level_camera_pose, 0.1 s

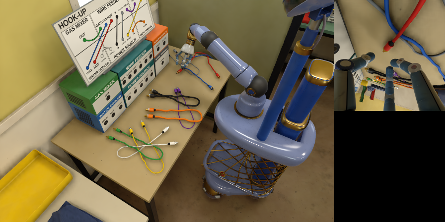R 65 1044 1291, -34 85 -40, 77 0 -64, 29, tips 0 -44 147, 10 6 147, -10 6 147. Base. Camera 1911, -3 76 64, 100 4 0
R516761573466585460577500436029t500500500i500500500m500500500 B500500500

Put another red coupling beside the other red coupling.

R516765573473591470575500433029
